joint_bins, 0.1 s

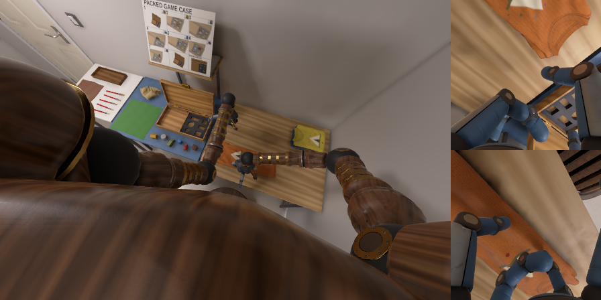R joints 26 50 -134 91 33 -59 5, 400 -19 48, 10 0 -100, -10 99 -1, 80, tips 0 -50 179, 140 0 161, 0 50 179, 26 0 113. L joints -49 15 53 87 -12 -96 -5, 616 175 179, 0 0 -100, -100 2 0, 80, tips 0 50 179, -26 0 114, 0 -50 179, -140 0 160. Torso joints 689. Base. Head 18 69. Camera 90 17 1127, 34 11 -93, 31 -95 0

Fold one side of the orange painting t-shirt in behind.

127 126 128 125 127 130 127 104 128 128 128 128 128 128 128 128 128 128 128 128 128 128 128 128 128 128 128 105 128 128 128 128 128 128 128 128 128 128 128 128 128 128 128 128 128 128
